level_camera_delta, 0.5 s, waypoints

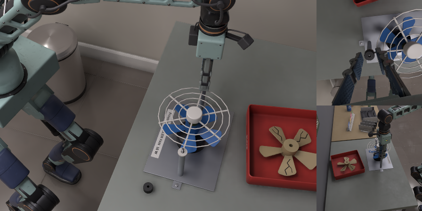R 126 868 704, 0 100 0, -14 0 -99, 35. Base. Camera 1018, 0 82 58, 100 0 0

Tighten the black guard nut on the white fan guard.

R500500500500488500480 B500500500
